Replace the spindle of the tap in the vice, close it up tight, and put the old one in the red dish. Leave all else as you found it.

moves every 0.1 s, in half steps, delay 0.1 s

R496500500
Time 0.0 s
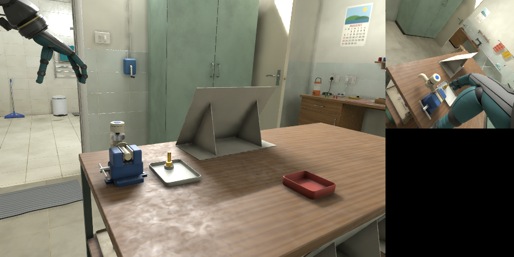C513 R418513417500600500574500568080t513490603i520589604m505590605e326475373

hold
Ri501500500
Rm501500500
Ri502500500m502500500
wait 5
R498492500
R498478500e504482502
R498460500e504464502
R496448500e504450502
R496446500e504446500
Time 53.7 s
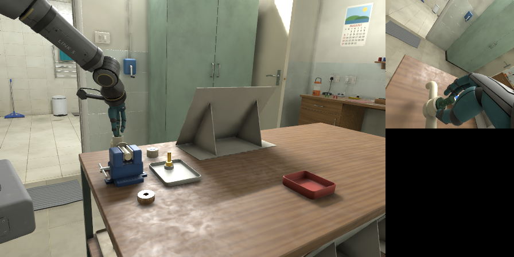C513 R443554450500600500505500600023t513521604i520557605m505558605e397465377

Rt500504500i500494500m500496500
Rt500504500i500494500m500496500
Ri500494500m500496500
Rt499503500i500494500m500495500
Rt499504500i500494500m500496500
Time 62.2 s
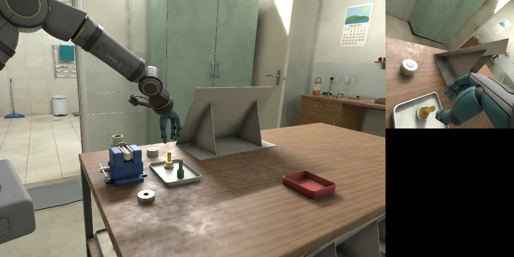C513 R485560452500600500554500584032t512517605i520562605m505561605e415476390

R500510496
R500522496
R502544496
R502560496
R500568498
R500564496
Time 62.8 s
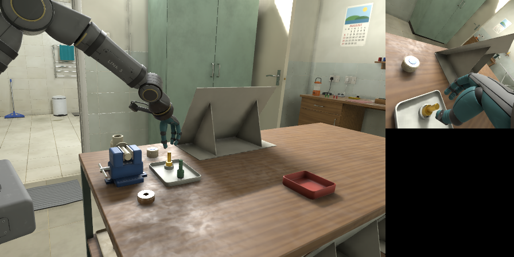C513 R485567452500600500554500584032t512517605i520562605m505561605e419478391

R498552498
R498536498
R500520498
hold
hold
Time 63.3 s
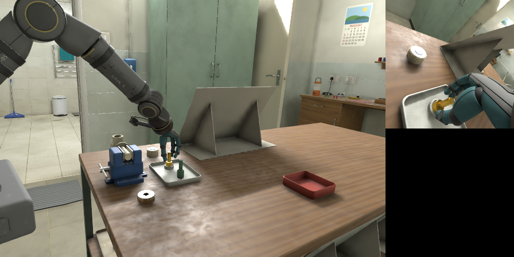C513 R485576452500600500554500584032t512517605i520562605m505561605e423481391

hold
hold
Rt500506500i500495500m500496500
hold
Ri500495500m500496500
Rt500505500i500495500m500496500
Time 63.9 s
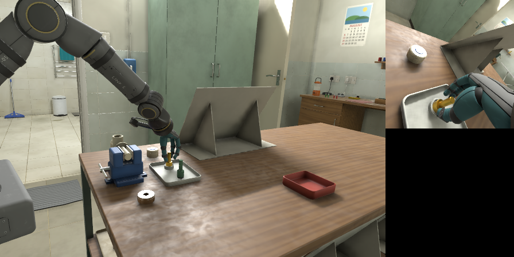C513 R485576452500600500554500584022t513522605i520557605m505558605e423481391

Rt500504500i500495500m500496500
Rt500504500i500495500m500496500
Rt500505500i500495500m500496500
Rt500505500i500495500m500496500
Rt500505500i500495500m500496500
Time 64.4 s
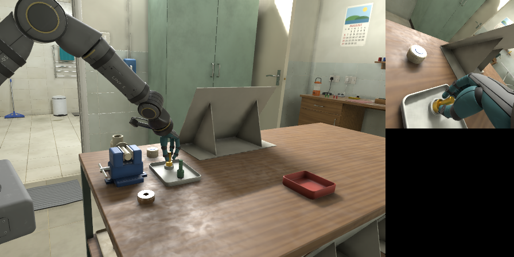C513 R485576452500600500554500584010t513528605i520550605m505552605e423481391

Rt500506500i500494500m500496500
Rt500500499i499499499m500496500
Ri499500499m500495500
Rt501506498i499496499m500500499
Rt501512497i499494499m500500499
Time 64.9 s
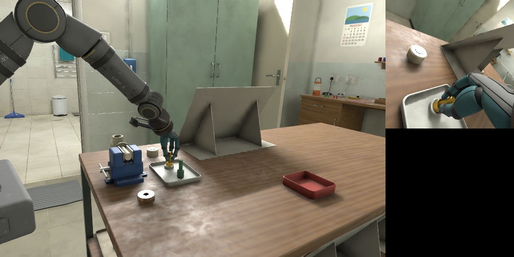C513 R485576452500600500554500584005t513529605i520547606m505548605e423481391

Rt501513497m500499499
Rt501511497i499494498m500497499
R500496498
R500492498i498493498m500496498
R500482498
